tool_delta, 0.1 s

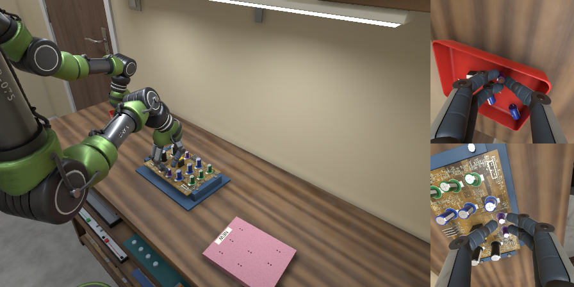R -142 558 711, -6 100 -2, -80 -6 -60, 15, tips 0 -17 146, 12 16 147, -12 16 146. L -361 605 1098, 17 95 25, -70 30 -65, 2, tips 0 10 145, 12 -13 147, -12 -4 145. Base. Camera 1415, 0 56 83, 100 -1 0

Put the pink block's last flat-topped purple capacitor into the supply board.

R501511494517500484499t500500500i500499500m500500500 L500500500500500500498t500497499i500505498m500500500 B500500500
